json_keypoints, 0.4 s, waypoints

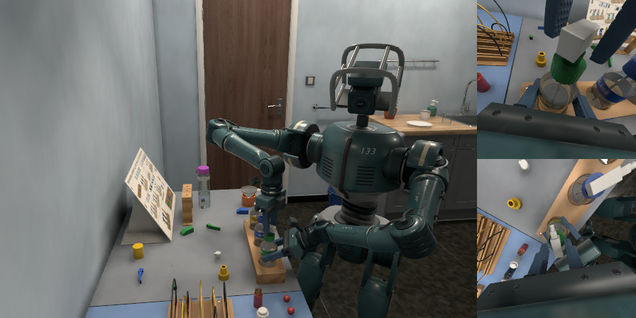R 351 -148 178, 0 0 -100, -100 -2 0, 32. L 352 -155 77, 43 -77 -47, -87 -49 0, 57. Base. Camera 1183 385 753, -74 -59 -33, -63 78 1
{"right": {"points": [351.1, -147.5, 298.1, 376.7, -147.2, 178.1, 325.1, -148.5, 178.2]}, "left": {"points": [300.4, -62.9, 133.5, 318.8, -174.0, 76.8, 385.8, -136.0, 76.5]}, "base": [0.0, 0.0, 0.000]}

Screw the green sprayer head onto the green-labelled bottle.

{"right": {"points": [350.2, -148.3, 319.2, 375.9, -141.7, 199.4, 326.2, -155.6, 199.1]}, "left": {"points": [300.3, -62.7, 133.5, 322.9, -171.4, 76.9, 381.4, -138.2, 76.4]}}
